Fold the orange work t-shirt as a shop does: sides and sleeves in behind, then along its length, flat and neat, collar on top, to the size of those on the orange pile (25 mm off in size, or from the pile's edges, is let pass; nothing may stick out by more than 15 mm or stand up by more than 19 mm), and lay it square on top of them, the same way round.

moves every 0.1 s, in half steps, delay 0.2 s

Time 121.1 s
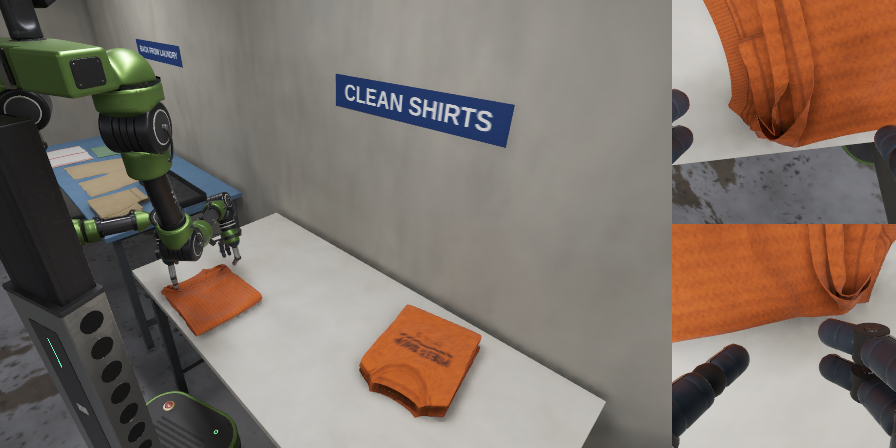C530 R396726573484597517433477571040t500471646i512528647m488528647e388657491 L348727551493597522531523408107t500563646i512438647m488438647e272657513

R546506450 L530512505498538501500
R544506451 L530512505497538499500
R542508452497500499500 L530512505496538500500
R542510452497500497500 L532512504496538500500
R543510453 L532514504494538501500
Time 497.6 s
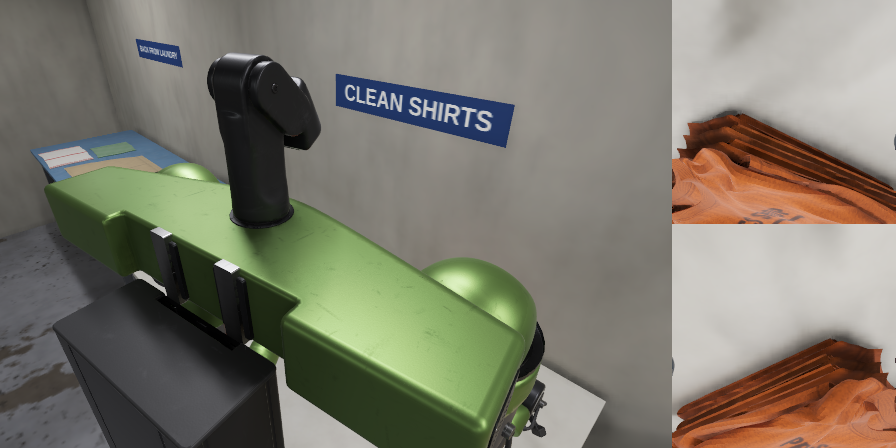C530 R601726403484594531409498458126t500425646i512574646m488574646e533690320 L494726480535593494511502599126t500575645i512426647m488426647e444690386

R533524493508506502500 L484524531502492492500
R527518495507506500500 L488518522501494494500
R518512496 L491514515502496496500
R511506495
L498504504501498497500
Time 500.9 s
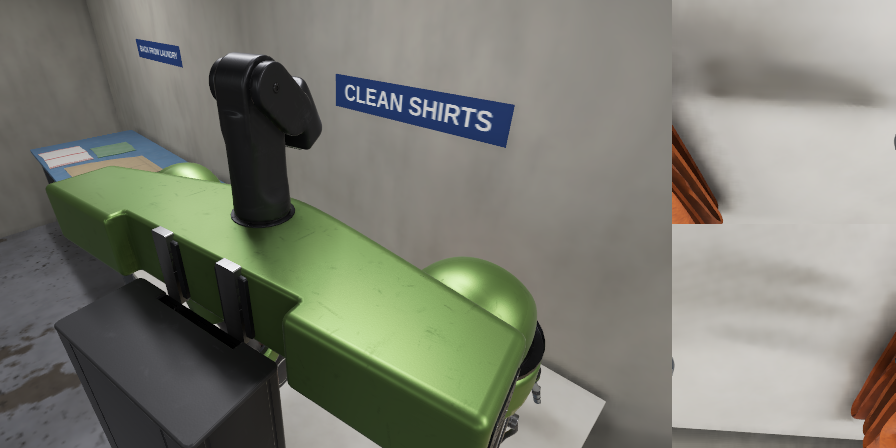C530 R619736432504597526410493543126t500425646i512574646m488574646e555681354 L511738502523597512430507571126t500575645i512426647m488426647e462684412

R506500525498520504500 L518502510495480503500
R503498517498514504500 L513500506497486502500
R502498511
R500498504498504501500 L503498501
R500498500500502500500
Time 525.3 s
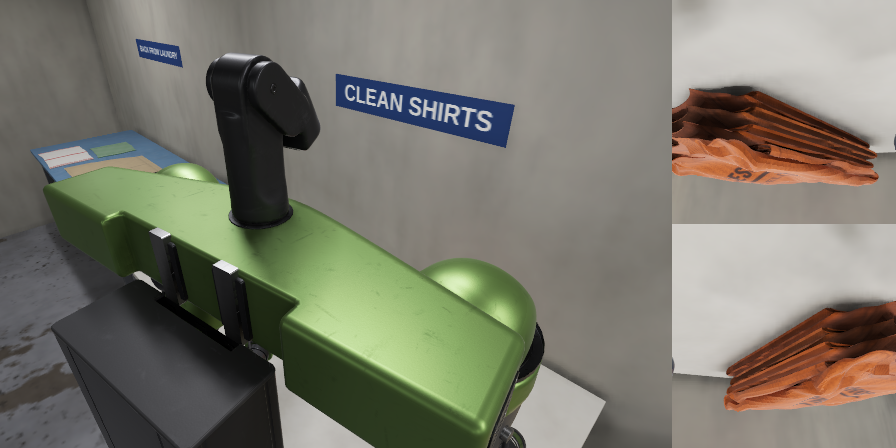C530 R588731397497574567400497498126t500425646i512574647m488574646e511685298 L492734466570571507490500599126t500575645i512426647m488426647e439687360

R503474501490548506500
R504476502490546506500
R505476504490544506500
R505478504488542507500 L499500498
R505480504486538508500
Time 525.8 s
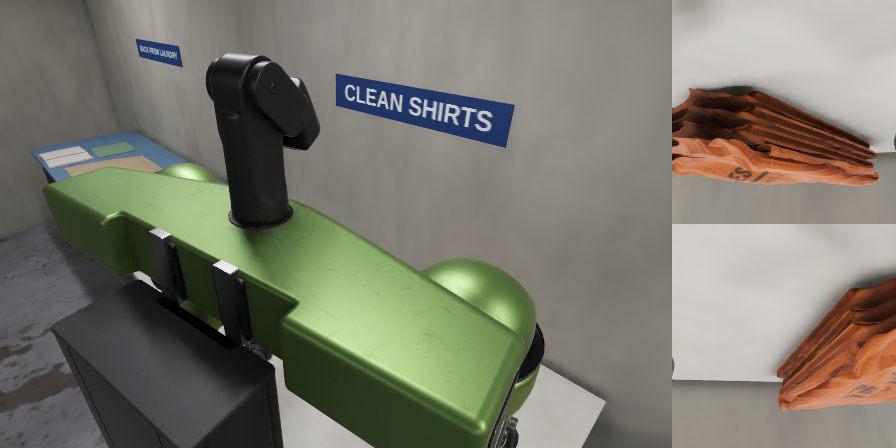C530 R589727397514579560405494530126t500425646i512574647m488574646e518686296 L492734466570571507490500599126t500575645i512426647m488426647e439687360

R503482505486534508500
R504486507487528510500
R504488507487524510500
R507490507487518510500
R507492507486514511500
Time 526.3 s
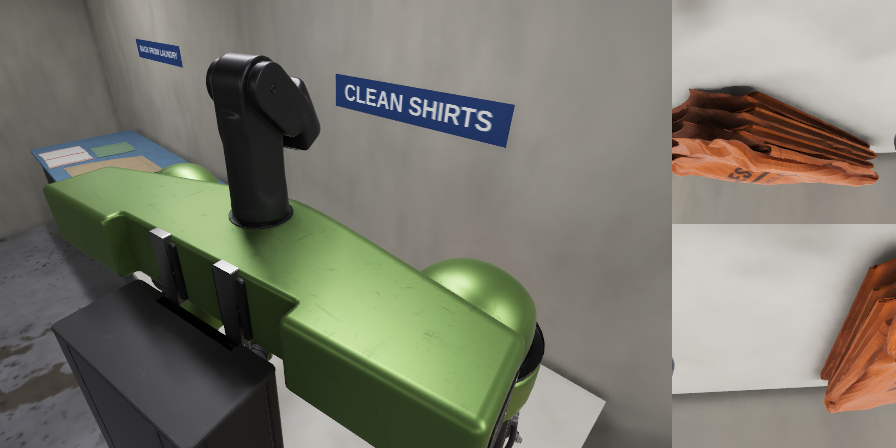C530 R591724398521584549415492552126t500425646i512574647m488574646e525688303 L492734466570571507490500599126t500575645i512426647m488426647e439687360

R508496509486510511500
R507496515486506511500
R505498527483502511500
R504500545481498512500
R503500562481498514500
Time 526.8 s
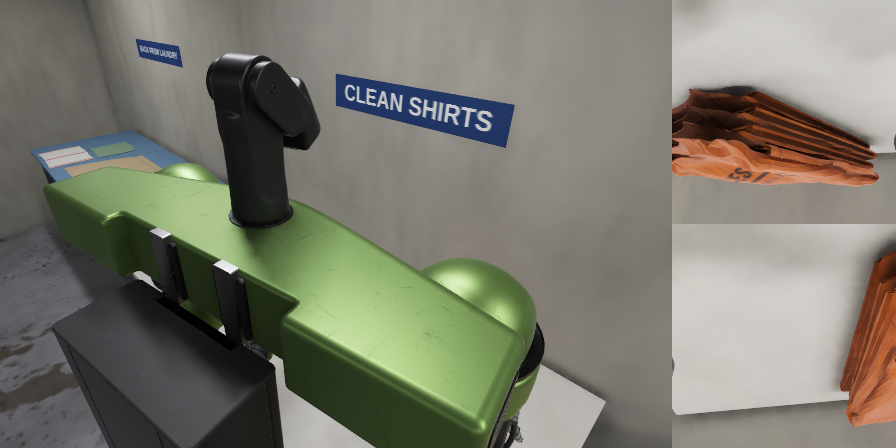C530 R592723400518590539419491558126t500425646i512574647m488574646e530690313 L492734466570571507490500599126t500575645i512426647m488426647e439687360

R503502576479498515500
R500504580481498514500
R498506577482498513500
R498506560486498511500
R497508544490498506500
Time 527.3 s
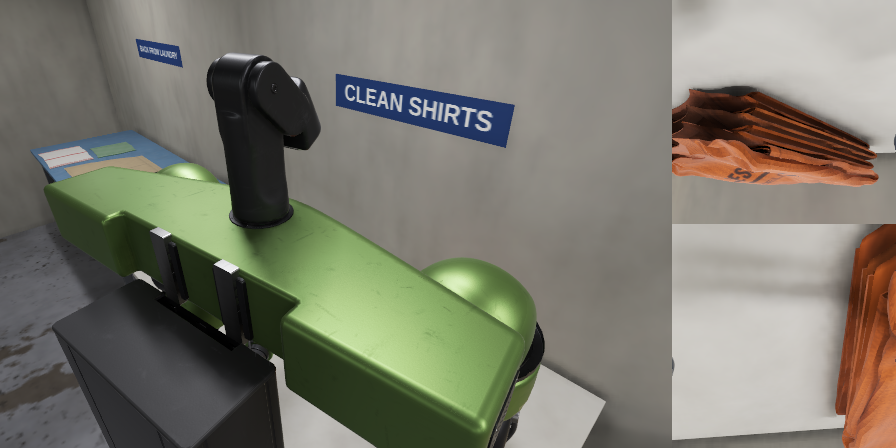C530 R593724414509596526419491558126t500425646i512574647m488574646e539689333 L492734466570571507490500599126t500575645i512426647m488426647e439687360

R499516524
R499524510
R498532501
R499534498
R499532498
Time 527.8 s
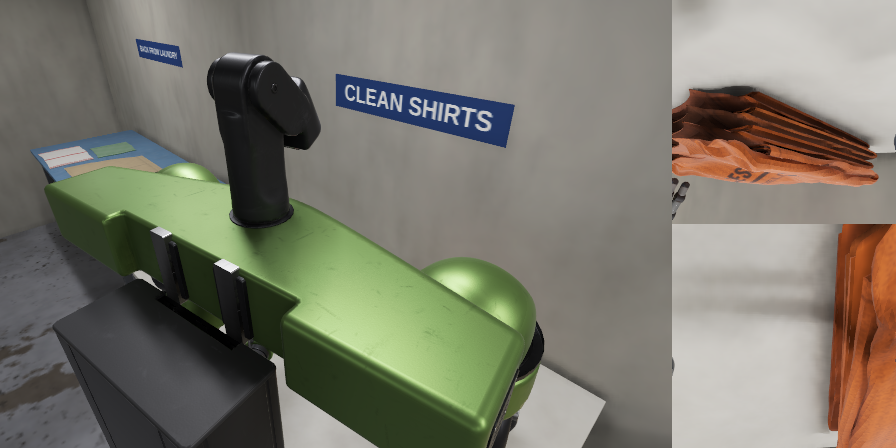C530 R592728420506597522419492558126t500425646i512574647m488574646e542687340 L492734466570571507490500599126t500575645i512426647m488426647e439687360

R499528498
R499520498
R499514498
hold
hold
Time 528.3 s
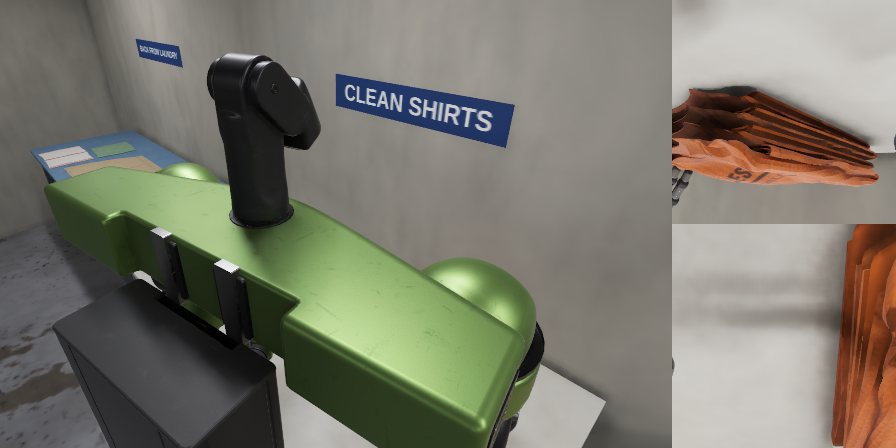C530 R592734420506597522419492558126t500425646i512574647m488574646e541688339 L492734466570571507490500599126t500575645i512426647m488426647e439687360

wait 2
R501496497
R501490497
R499480498
R499470498
R499462498
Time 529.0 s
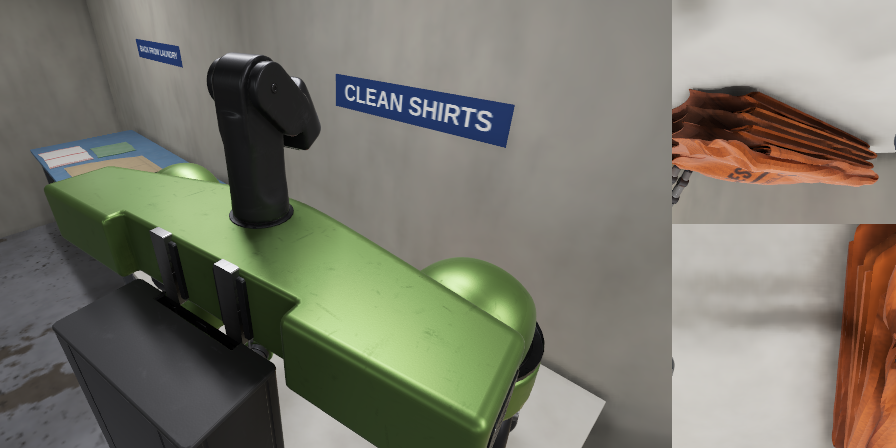C530 R592733420505597522419491558126t500425646i512574646m488574646e541688339 L492734466570571507490500599126t500575645i512426647m488426647e439687360

R500458500
R499466503
R499476510
R498488523
R496494538
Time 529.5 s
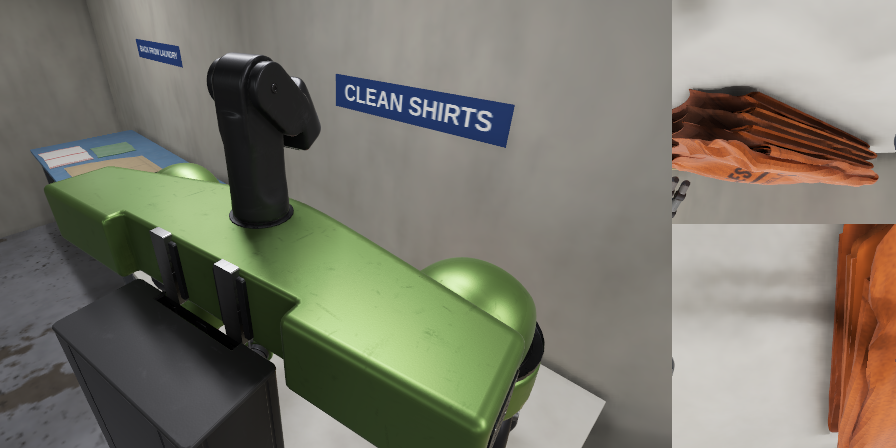C530 R592726420506597522419492558126t500425646i512574646m488574646e542687341 L492734466570571507490500599126t500575645i512426647m488426647e439687360

R494496555
R494498570
R492498581
R492498585
R492496585501500502500
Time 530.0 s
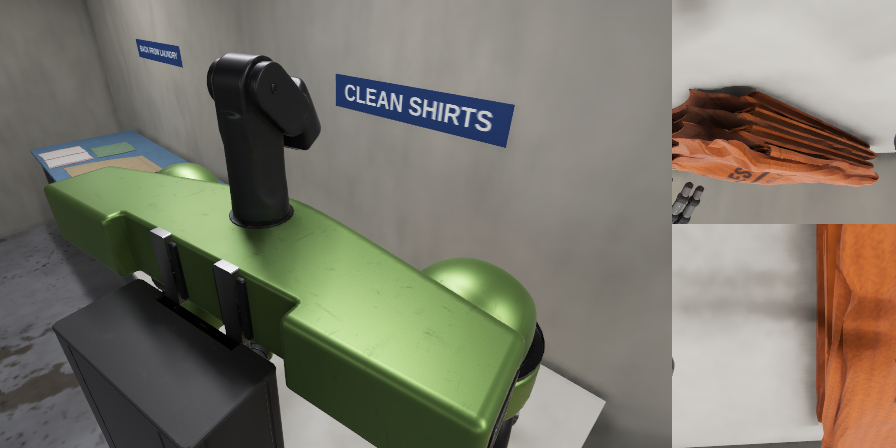C530 R592726430506597522419492558126t500425646i512574646m488574646e544684350 L492734466570571507490500599126t500575645i512426647m488426647e439687360

R492496581
R492498571
R494498558
R495500541
R497504525
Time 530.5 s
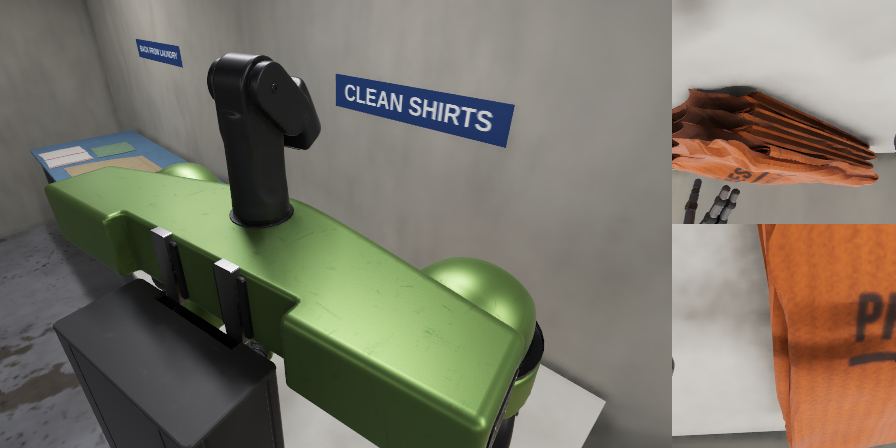C530 R590726447505598522419491558126t500425646i512574646m488574646e547678364 L492734466570571507490500599126t500575645i512426647m488426647e439687360

R500518512
R499532503
R500538500
R499538498
R499530498
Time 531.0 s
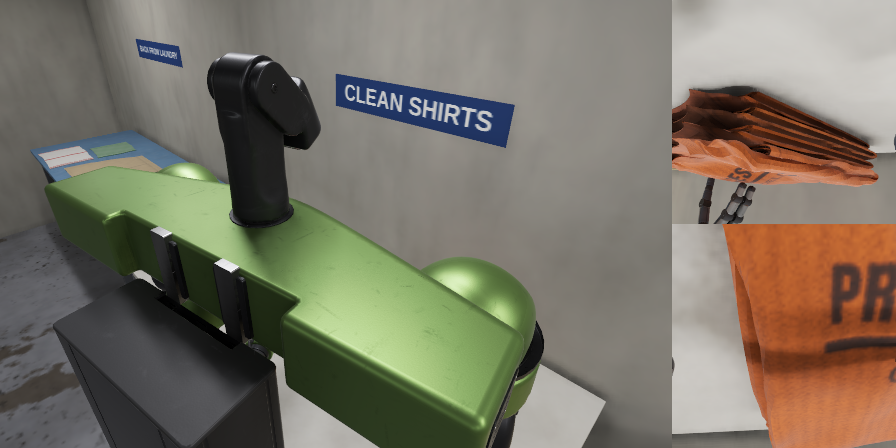C530 R590729452505598522419491558126t500425646i512574646m488574646e548676367 L492734466570571507490500599126t500575645i512426647m488426647e439687360

R501520497
R501510497
hold
hold
hold
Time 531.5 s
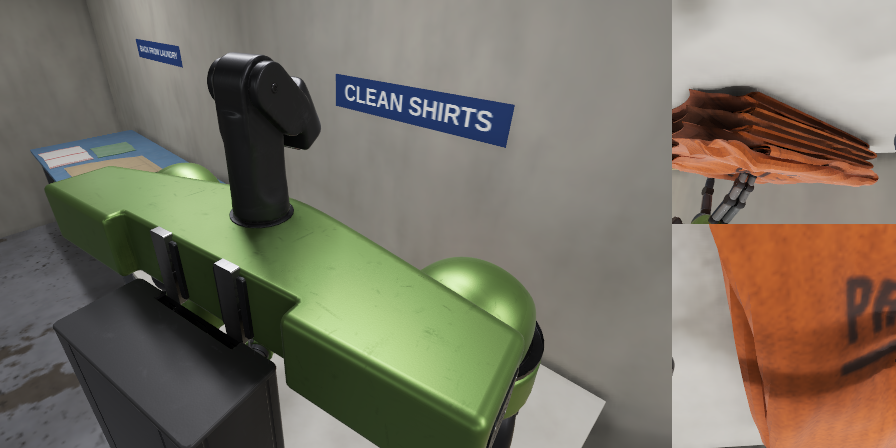C530 R590734452505597522419491558126t500425646i512574646m488574646e548676367 L492734466570571507490500599126t500575645i512426647m488426647e439687360

R499500498
hold
R499494498
R499486498
R499472498
R501462497
R501456497
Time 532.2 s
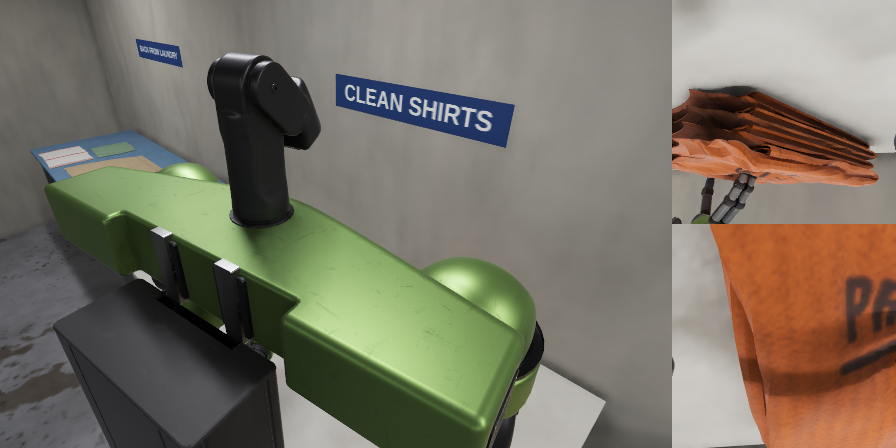C530 R590732452505597522419491558126t500425646i512574646m488574646e548676367 L492734466570571507490500599126t500575645i512426647m488426647e439687360

R503460501
R510470513503500498500
R520482528506500494500
R533492545509502492500
R539496556511502491500
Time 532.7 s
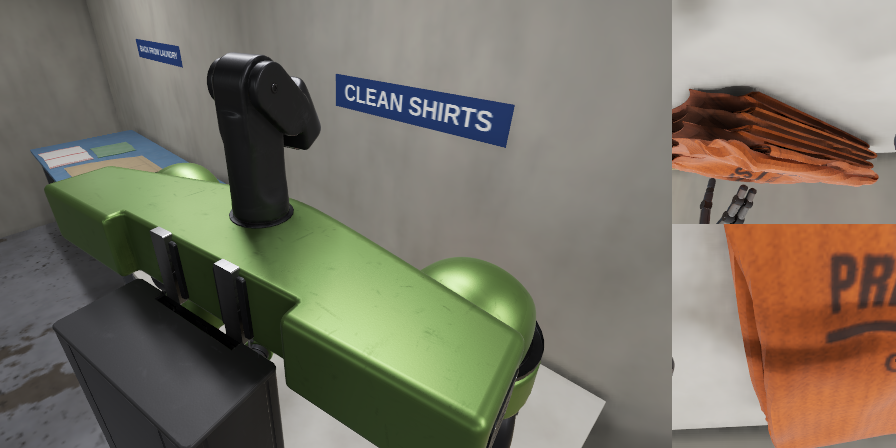C530 R591726454506597523419491558126t500425646i512574646m488574646e548675368 L492734466570571507490500599126t500575645i512426647m488426647e439687360

R540496557512502493500
R534500547510500494500
R524508530
R511520514
R504534502
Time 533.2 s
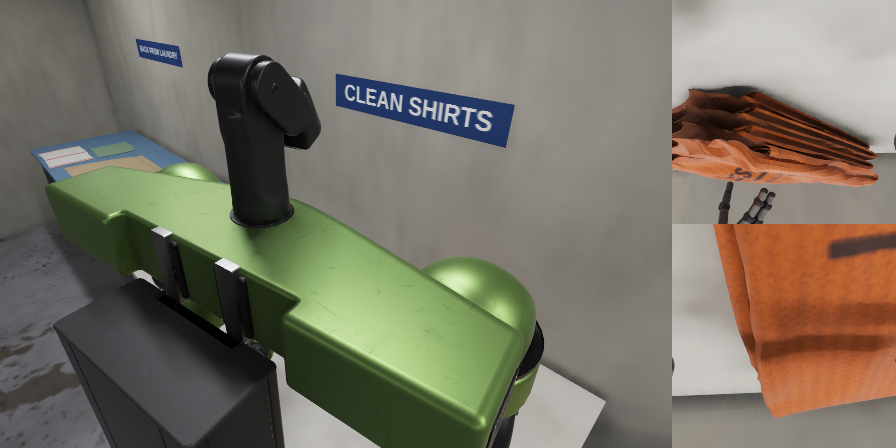C530 R599726464511595529419491558126t500425646i512574646m488574646e551669376 L492734466570571507490500599126t500575645i512426647m488426647e439687360

R500540500
R499538498
R499528498
R500516496
R501508497
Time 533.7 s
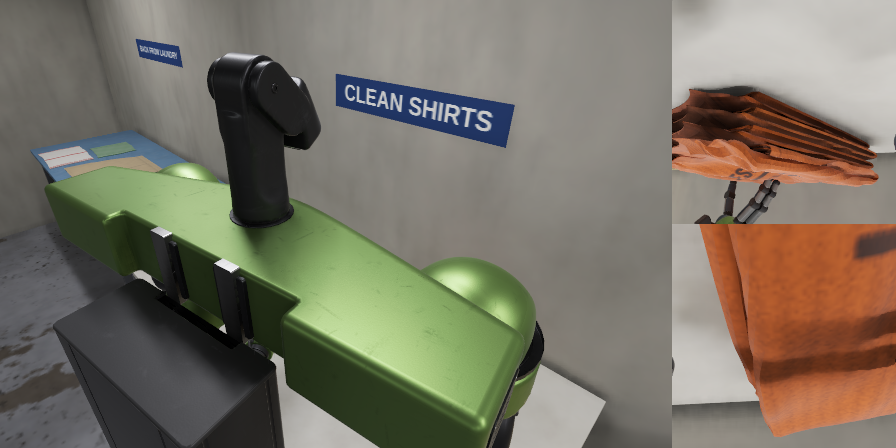C530 R599733465511595530419491558126t500425646i512574646m488574646e552668377 L492734466570571507490500599126t500575645i512426647m488426647e439687360

hold
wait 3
Ri500499501
R498498497
R498494497i500498501
R499488498
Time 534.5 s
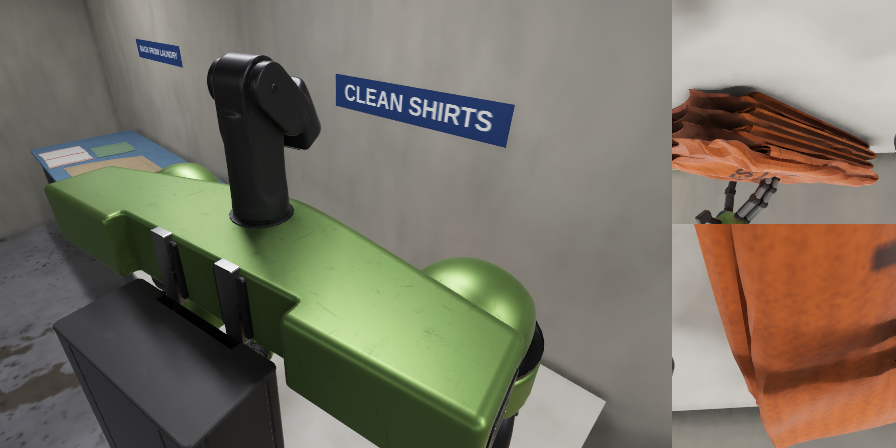C530 R599734465511595530419491558126t500425646i512575646m488574646e552668377 L492734466570571507490500599126t500575645i512426647m488426647e439687360

R499478498
R499468498i500498501
R499460498
R502458499i500499500
R511466498502500499500i500501499
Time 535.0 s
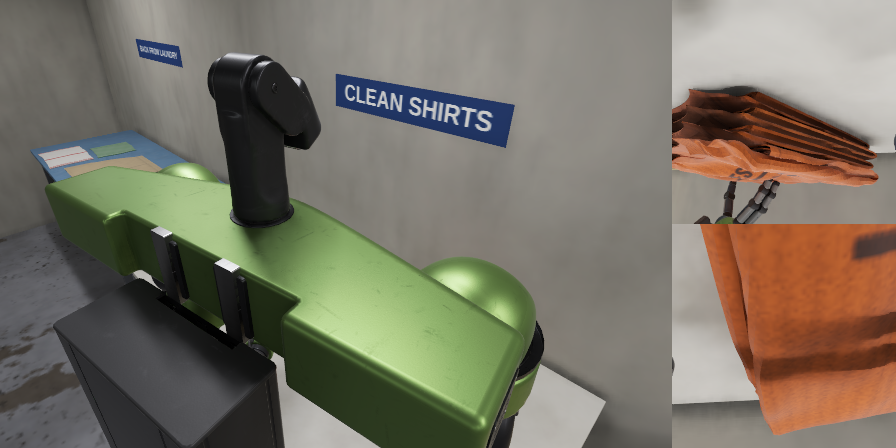C530 R599730465511595530419491558126t500425646i512573647m488574646e552669376 L492734466570571507490500599126t500575645i512426647m488426647e439687360

R522478498503502498500
R541488498507502496500
R558494499508502495500
R573496497510500494500
R581496497511500491500
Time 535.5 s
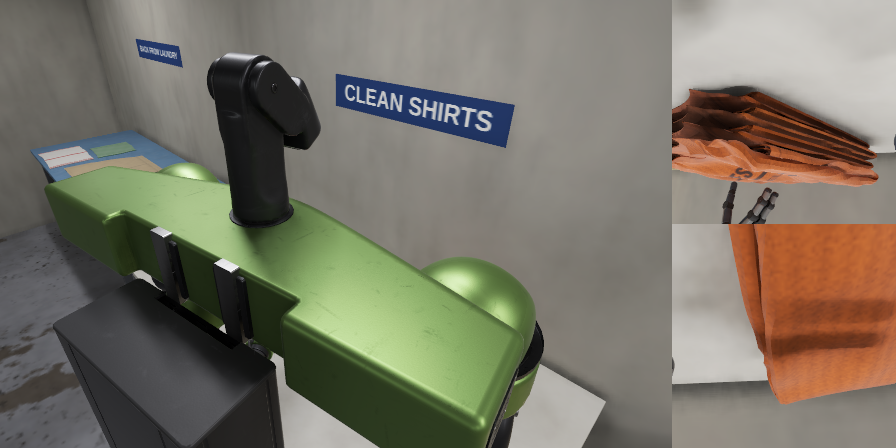C530 R605725465513594532419491558126t500425646i512574646m488574646e554669376 L492734466570571507490500599126t500575645i512426647m488426647e439687360

R581498497511502491500
R574498498511502491500
R560498498
R544500499507500496500
R525510499
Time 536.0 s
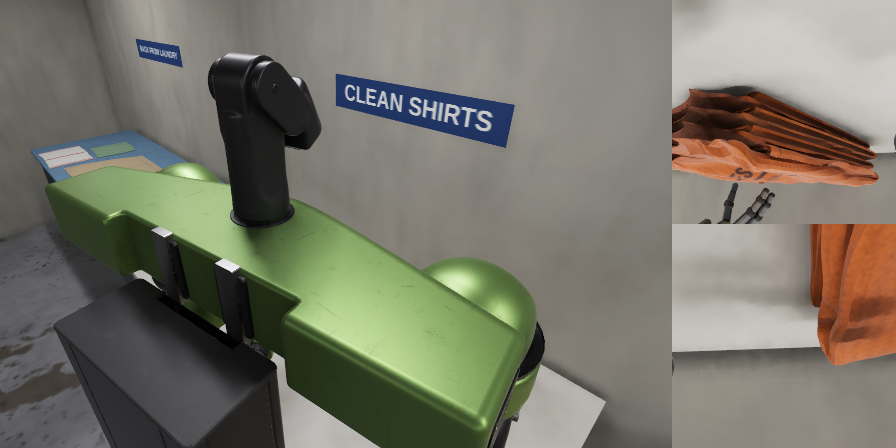C530 R620725465518591538419491558126t500425646i512574646m488574646e559667375 L492734466570571507490500599126t500575645i512426647m488426647e439687360

R511526498
R503536498
R501540497
R501534497
R498524497
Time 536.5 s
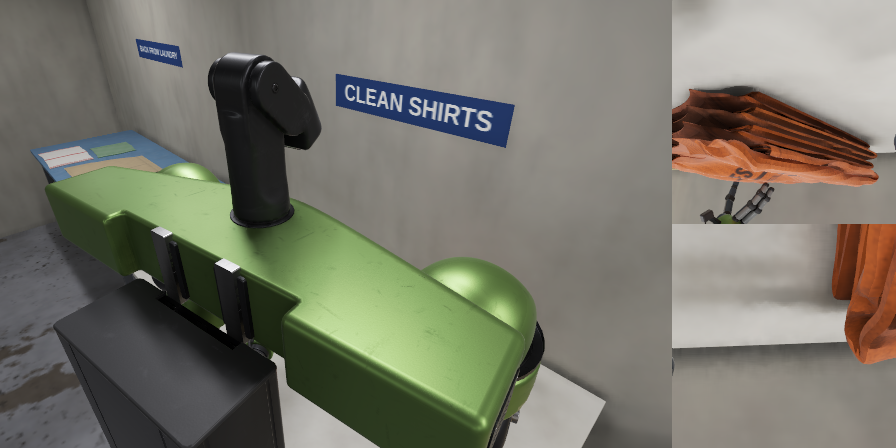C530 R624730465519590540419491558126t500425646i512574646m488574646e561666376 L492734466570571507490500599126t500575645i512426647m488426647e439687360

hold
hold
Ri500499501
hold
hold
R501500497
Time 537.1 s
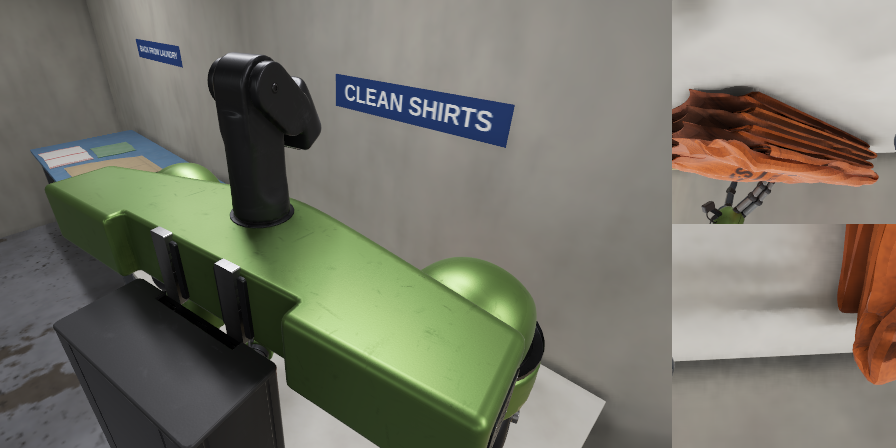C530 R623733465519590540419491558126t500425646i512575647m488574646e561666376 L492734466570571507490500599126t500575645i512426647m488426647e439687360

R501498497i500498501
R501490497
R499478498
R499466498
R499458498
R499458498
R492468491498500501500i500501499
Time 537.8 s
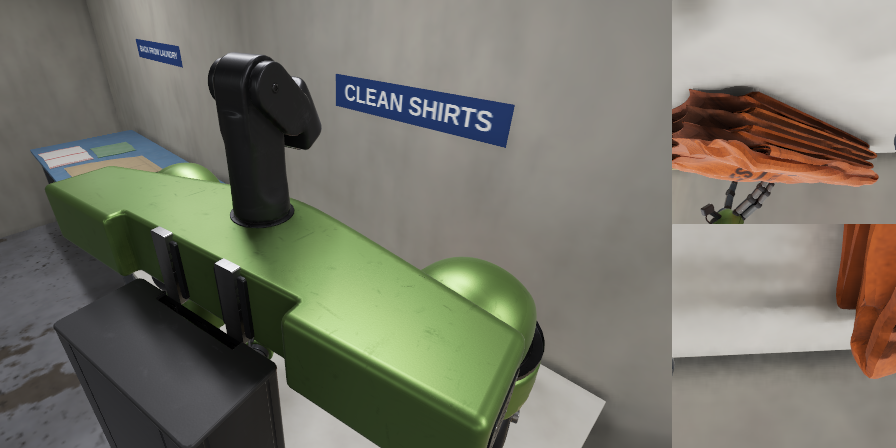C530 R623730465519590540419491558126t500425646i512573647m488574646e561666376 L492734466570571507490500599126t500575645i512426647m488426647e439687360

R480480479495500503500
R464490466490500506500
R451494453487498510500
R447498448486498511500
R450498451487498510500
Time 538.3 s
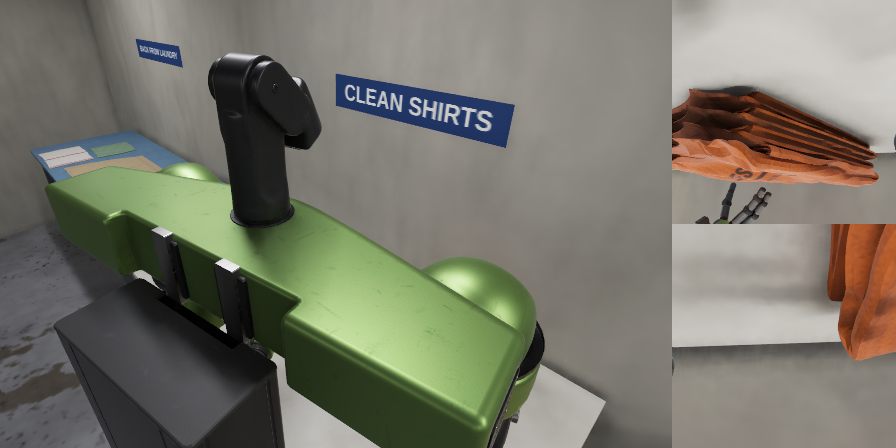C530 R620725462517591537419491558126t500425646i512574646m488574646e558670372 L492734466570571507490500599126t500575645i512426647m488426647e439687360

R462504462488498507500
R476516477
R489528490497500502500
R497540495
R498540497
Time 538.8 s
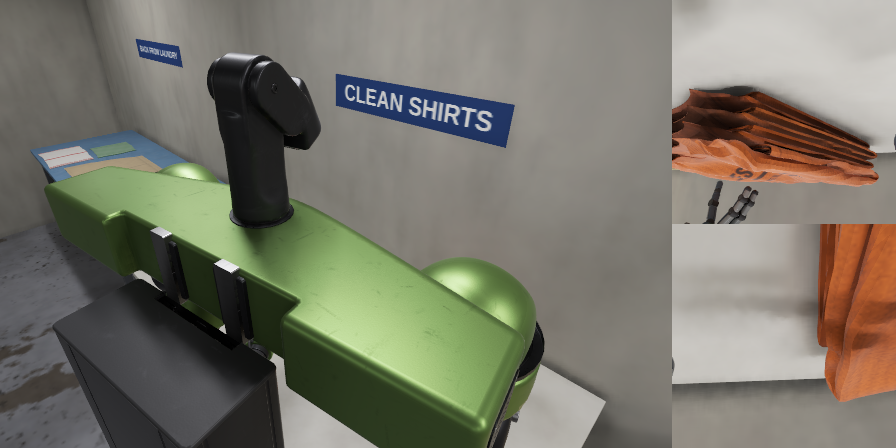C530 R612726454512595530419491558126t500425646i512574646m488574646e555673369 L492734466570571507490500599126t500575645i512426647m488426647e439687360

R501532497
R501520497
R501510497
hold
Ri500499501
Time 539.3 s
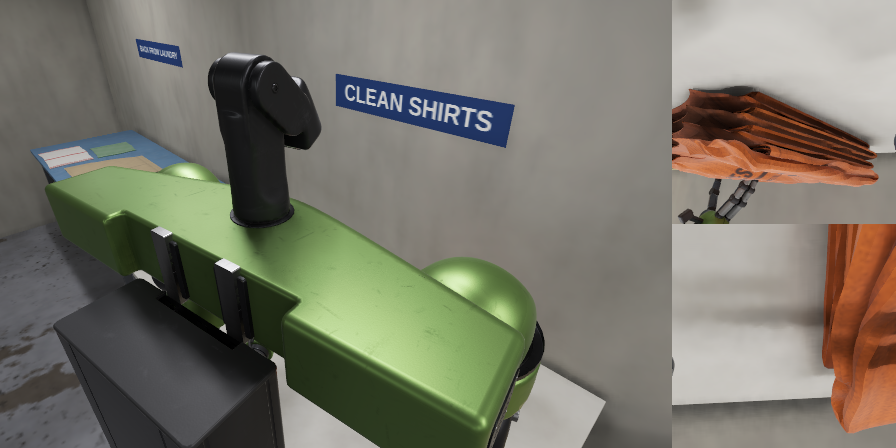C530 R612733454511595530419491558126t500425646i512575646m488574646e555673369 L492734466570571507490500599126t500575645i512426647m488426647e439687360

R499500498
Ri500498501
hold
Ri500498501
R499498498i500498501
R499492498
R499486498
R499472498
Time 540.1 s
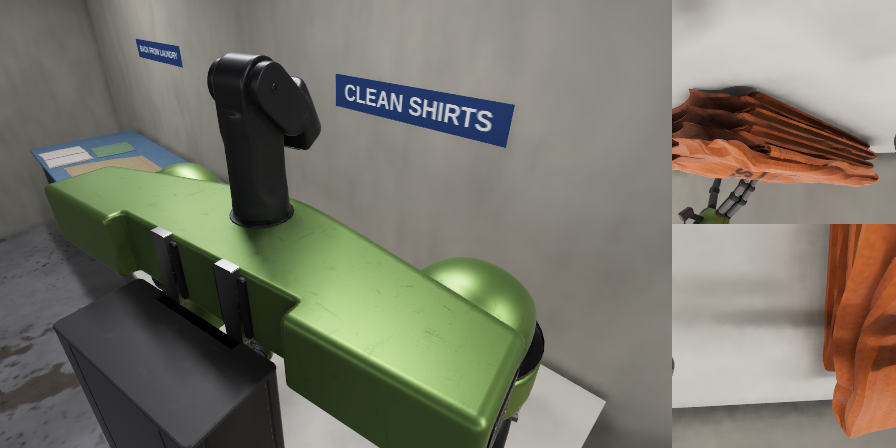C530 R612733454511595530419491558126t500425646i512574647m488574646e555673369 L492734466570571507490500599126t500575645i512426647m488426647e439687360

R499462498i500498500
R499458498i500499500
R497462495i500501499
R489474483497500502500
R480486468493500504500
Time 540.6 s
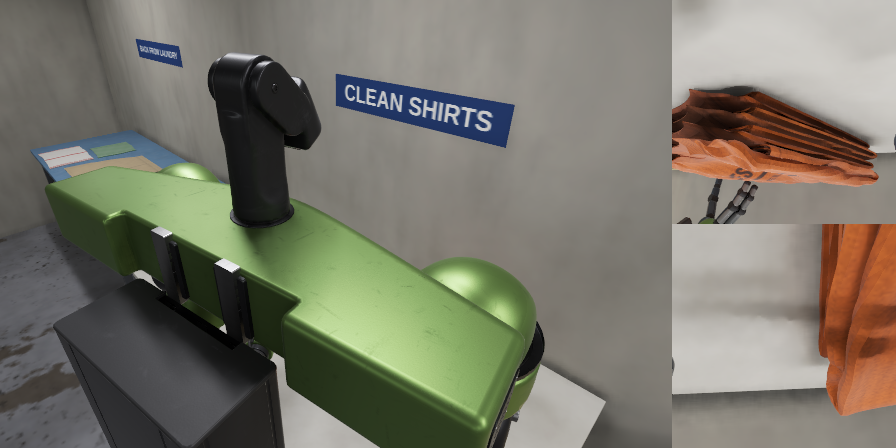C530 R612727454511595530419491558126t500425646i512573647m488574646e555673368 L492734466570571507490500599126t500575645i512426647m488426647e439687360

R467494450490498506500i500501500
R458496441489498509500
R458498441489498509500
R465500448491500508500
R476510465
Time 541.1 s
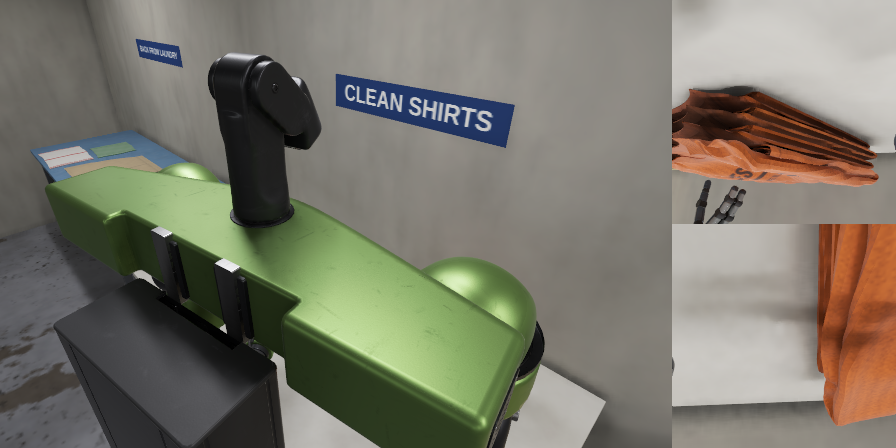C530 R605725445507597525419491558126t500425646i512574647m488574646e552677363 L492734466570571507490500599126t500575645i512426647m488426647e439687360

R487522480497500502500
R496534493
R498542497
R499538498
R499528498
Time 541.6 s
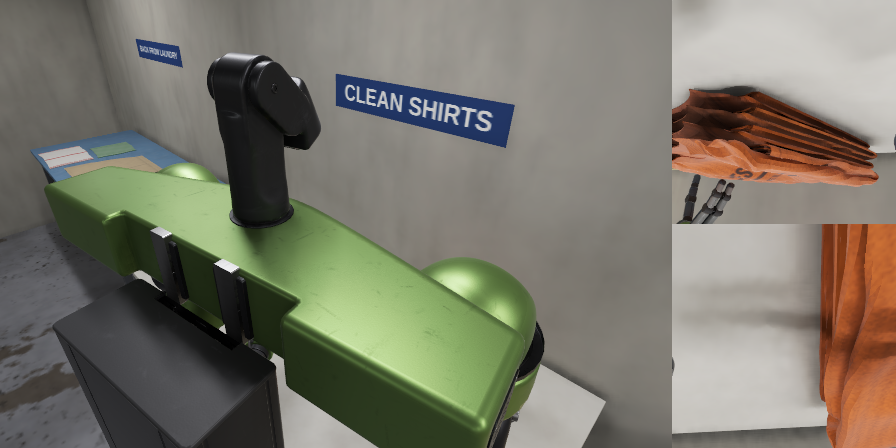C530 R602730441505597522419491558126t500425646i512574647m488574646e551679360 L492734466570571507490500599126t500575645i512426647m488426647e439687360

R499514498
hold
hold
Ri500499500
hold
hold
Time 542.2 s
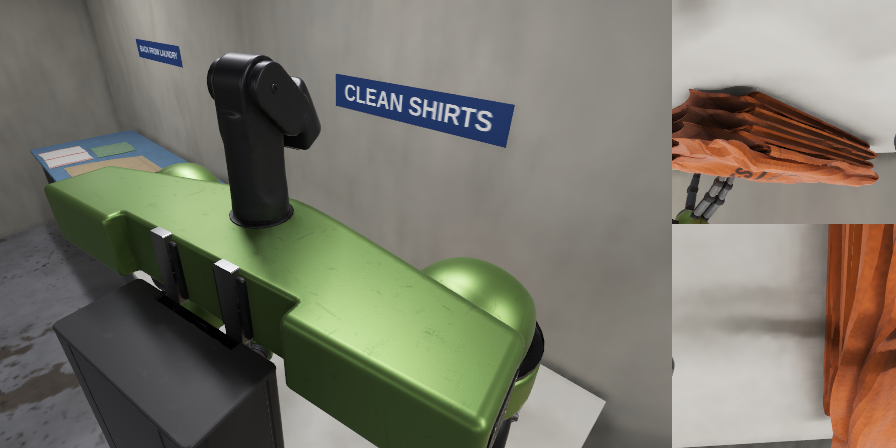C530 R602734441505597522419491558126t500425646i512575646m488574646e551679359 L492734466570571507490500599126t500575645i512426647m488426647e439687360

R499494498
R501484497
R501468497i500498501
R501454497
R502452496i500499501
R506458494i500501500
R511470488
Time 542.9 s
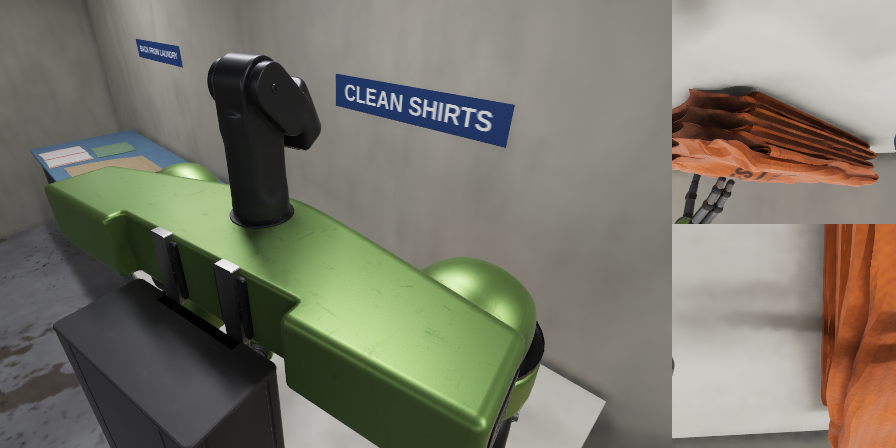C530 R603728441505597522419491558126t500425646i512573647m488574646e551679360 L492734466570571507490500599126t500575645i512426647m488426647e439687360

R520480483
R532486475
R544490468
R554492459
R563494454
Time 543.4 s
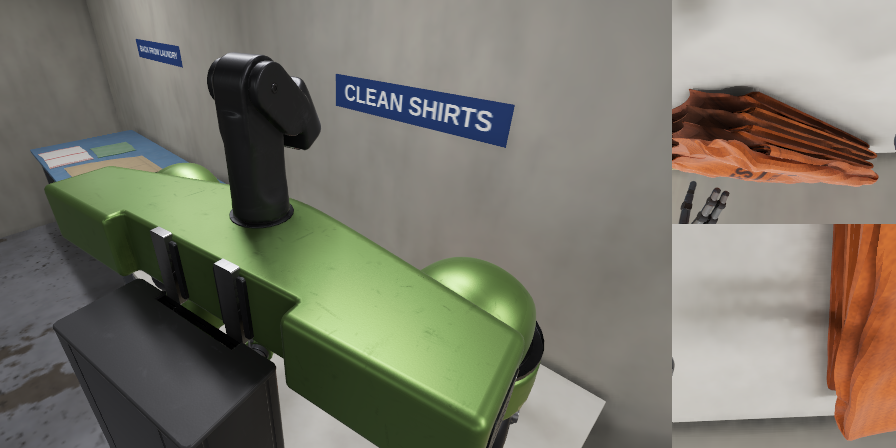C530 R607723437505597522419491558126t500425646i512574647m488574646e552680358 L492734466570571507490500599126t500575645i512426647m488426647e439687360

R564496451
R563496454
R551496461
R537498472
R520498483
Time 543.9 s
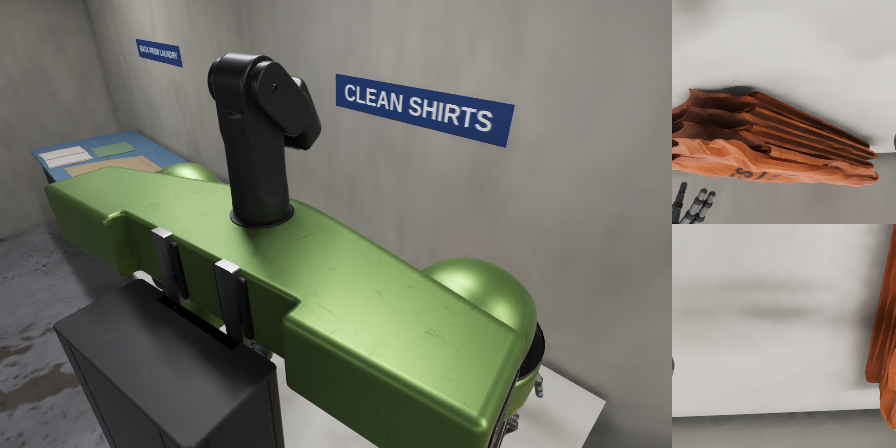C530 R620723428505597522419491558126t500425646i512574647m488574646e556680355 L492734466570571507490500599126t500575645i512426647m488426647e439687360

hold
hold
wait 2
R500500500
R501502502
R503504505
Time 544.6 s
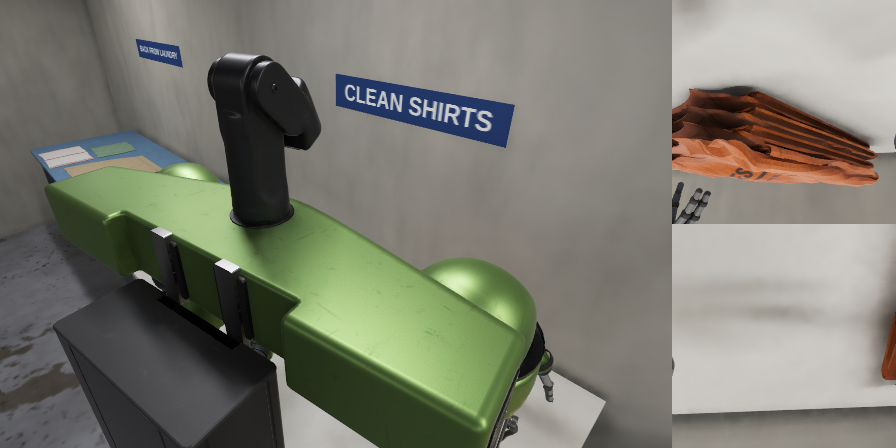C530 R622723426505597522419491558126t500425646i512574647m488574646e557680354 L492734466570571507490500599126t500575645i512426647m488426647e439687360

R504506507502500499500
R506508510503500498500
R508512514
R509514518503500498500
R511516521505500497500
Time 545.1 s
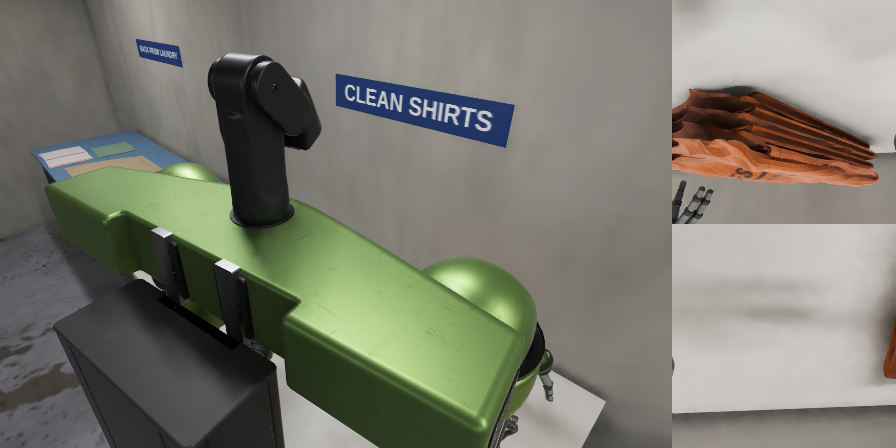C530 R624724428506597523419491558126t500425646i512574647m488574646e557680355 L492734466570571507490500599126t500575645i512426647m488426647e439687360

R510518524
R510518527505500497500
R508518528
R505518527504500495500
R503518527
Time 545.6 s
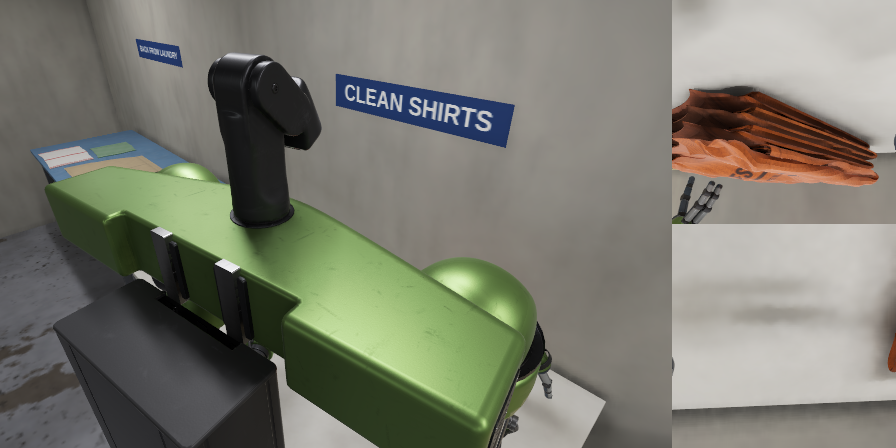C530 R626728434507596526419491558126t500425646i512574647m488574646e559678358 L492734466570571507490500599126t500575645i512426647m488426647e439687360

R501516528
R501516528502502499500
R498516527
R496516528
R495514529502500499500
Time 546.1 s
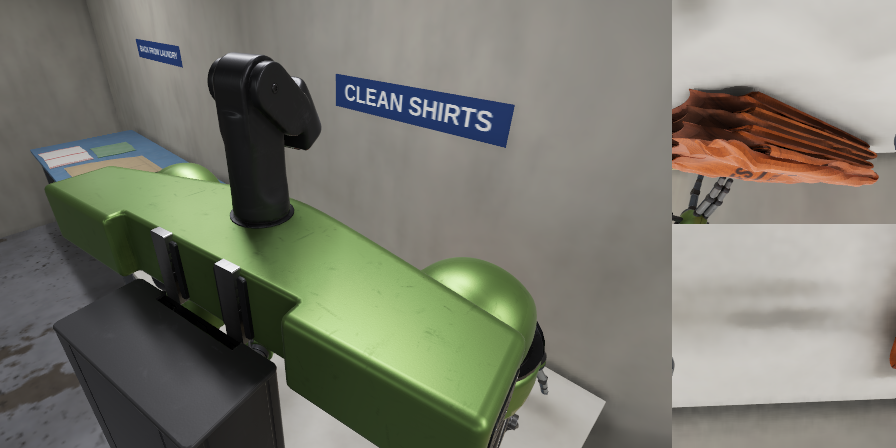C530 R627732439509596527419491558126t500425646i512574647m488574646e560675362 L492734466570571507490500599126t500575645i512426647m488426647e439687360

R492514529
R490512530
R485510528
R481506526
R477502524
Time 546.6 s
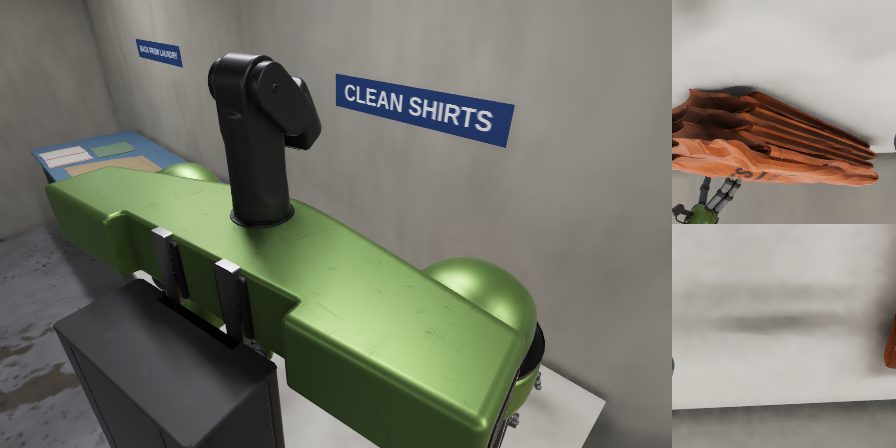C530 R625735446509596527419491558126t500425646i512574647m488574646e561672367 L492734466570571507490500599126t500575645i512426647m488426647e439687360

R473500521
R475498516
R476498515
R480498510
R485498510
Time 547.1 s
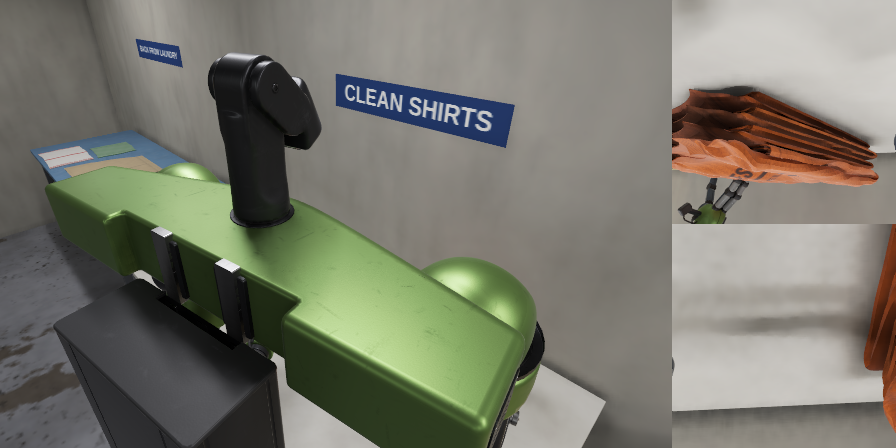C530 R620736450510596527419492558126t500425646i512574647m488574646e560671370 L492734466570571507490500599126t500575645i512426647m488426647e439687360

R489498505
R493498504
hold
hold
R497498499
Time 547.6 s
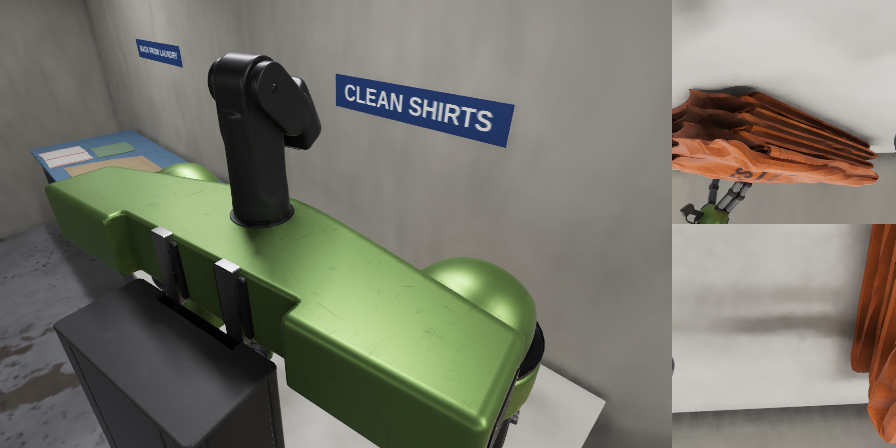C530 R618736452509596527419491558126t500425646i512574647m488574646e559671370 L492734466570571507490500599126t500575645i512426647m488426647e439687360

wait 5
R504498495
R509498492
R519498486
R528498478
R535494466
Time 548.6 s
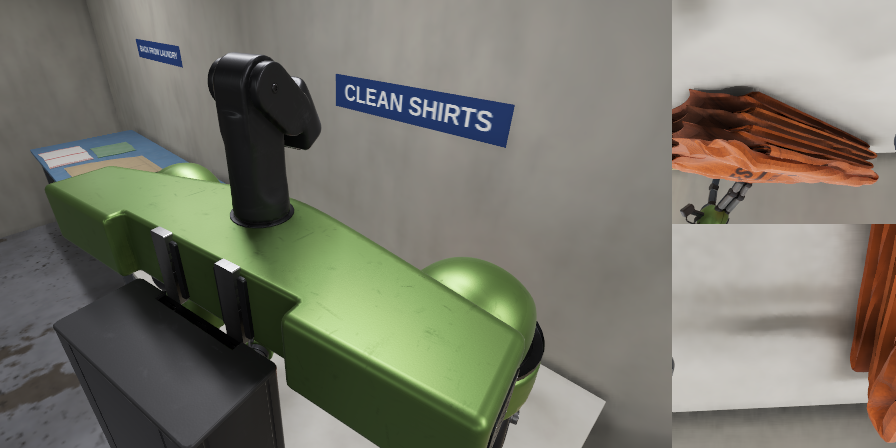C530 R619736451509596527419491558126t500425646i512574647m488574646e560671370 L492734466570571507490500599126t500575645i512426647m488426647e439687360

R539490457
R534482446502500499500
R528474435503500498500
R519464429507500496500
R513460426507500496500
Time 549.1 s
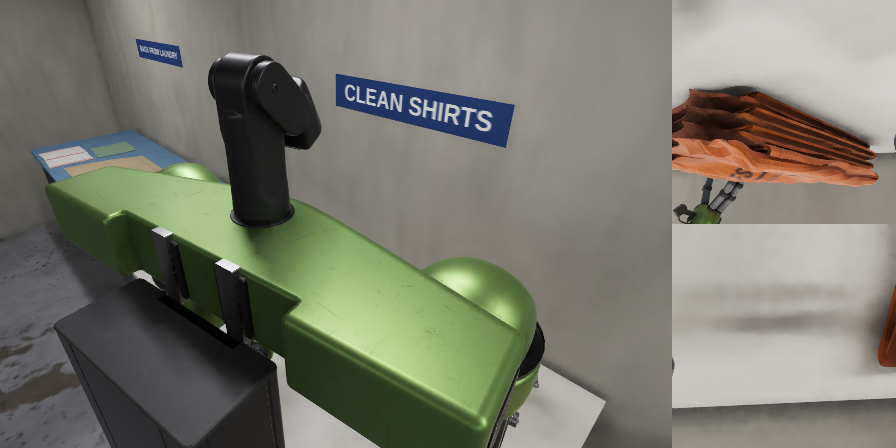C530 R626734444509596528419491558126t500425646i512574647m488574646e561674364 L492734466570571507490500599126t500575645i512426647m488426647e439687360

R507458425508502495500
R503458425507502496500
R499460427506502494500
R498460428506500494500
R493462429507500493500
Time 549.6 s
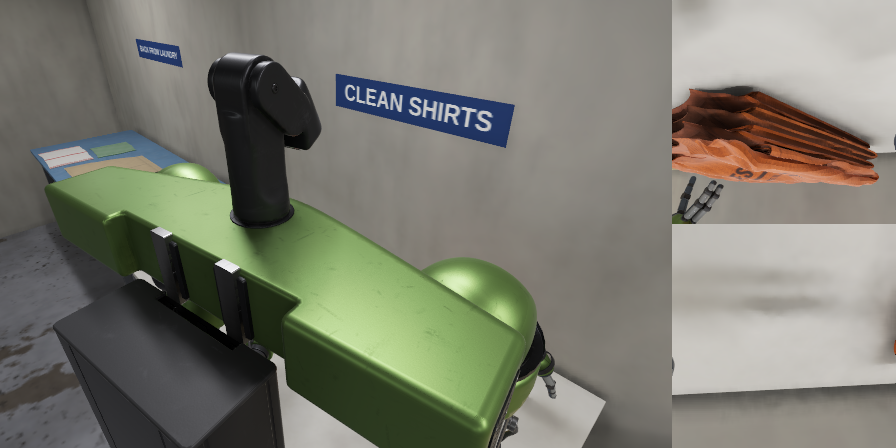C530 R628726429513594533419491558126t500425646i512574647m488574646e556682351 L492734466570571507490500599126t500575645i512426647m488426647e439687360

R490464428508500495500
R484464430508502495500
R482466433507502496500
R482470441507502496500
R482476452505500497500
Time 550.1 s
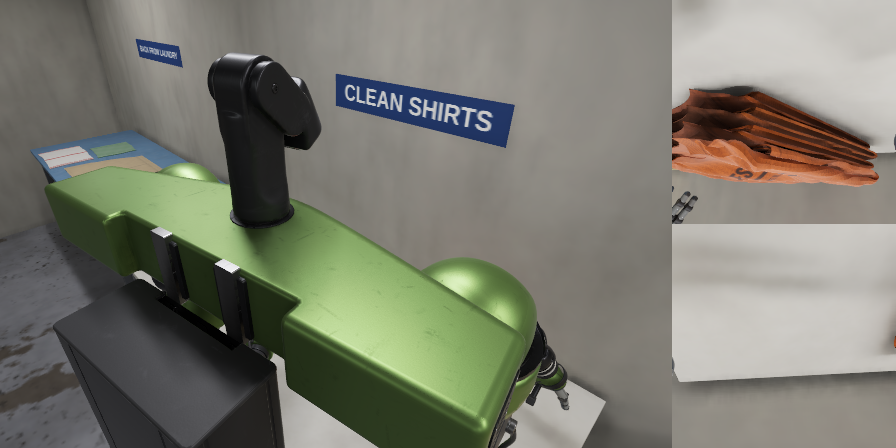C530 R627718415517591537419491558126t500425646i512574647m488574646e549687339 L492734466570571507490500599126t500575645i512426647m488426647e439687360

R487482464
R490488476502500496500
R494492487
R496496493
R498496497500500500500
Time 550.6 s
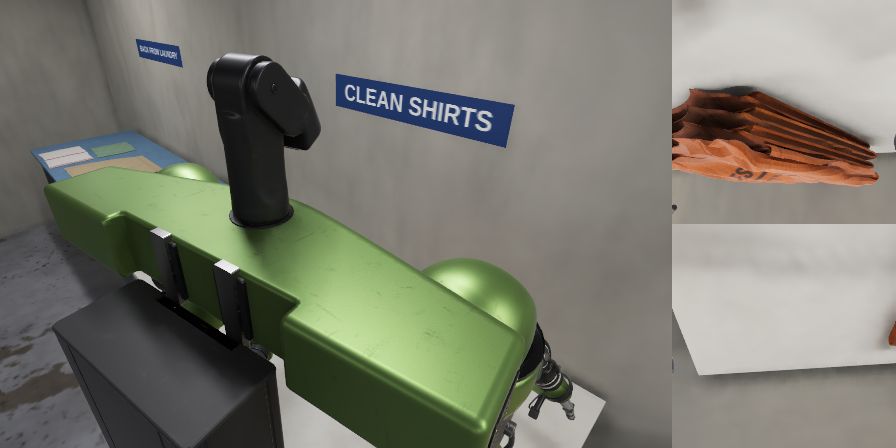C530 R624714407519590540419491558126t500425646i512574647m488574646e545688333 L492734466570571507490500599126t500575645i512426647m488426647e439687360

R499498498
hold
hold
hold
L499498498
